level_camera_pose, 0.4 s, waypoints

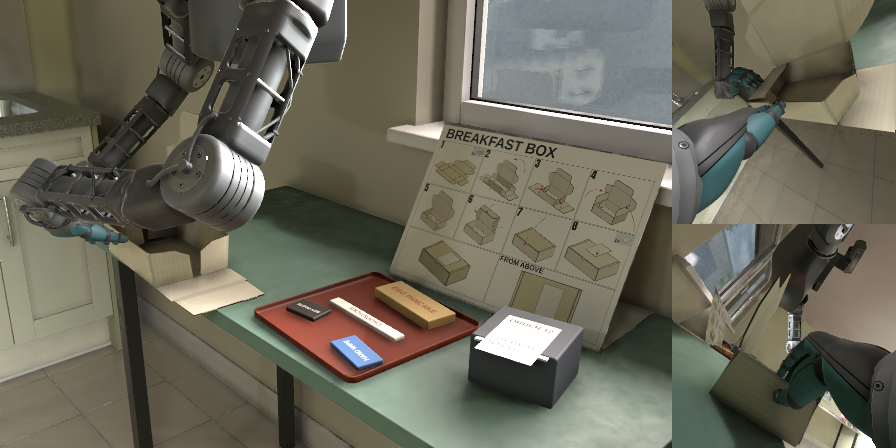R -421 463 1386, 52 57 -64, 37 -82 -43, 18, tips 15 30 125, 21 64 126, 4 63 125, -12 63 121. L -431 492 1129, 0 100 4, -3 4 -100, 30, tips 55 -104 74, 26 -144 97, 5 -154 102, -18 -145 97. Base. Camera 1330, 0 33 94, 100 0 0
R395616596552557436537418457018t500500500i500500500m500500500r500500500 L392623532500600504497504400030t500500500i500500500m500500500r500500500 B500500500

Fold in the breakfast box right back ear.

R396619596551559438537419455003i499491498m501478491 L391624543500600504494504400030i501500499m499500500
